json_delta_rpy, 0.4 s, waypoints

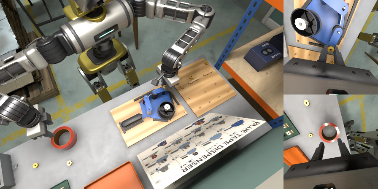R 264 -406 1005, 0 0 -100, -96 29 0, 44. L 383 116 944, -1 -2 -100, -99 11 1, 20. Base. Camera 653 -209 1659, -38 26 -89, 61 79 -3

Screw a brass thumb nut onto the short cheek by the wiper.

{"left": {"position": {"x": -0.1, "y": 0.0, "z": -8.0}, "grip": 0.13}}
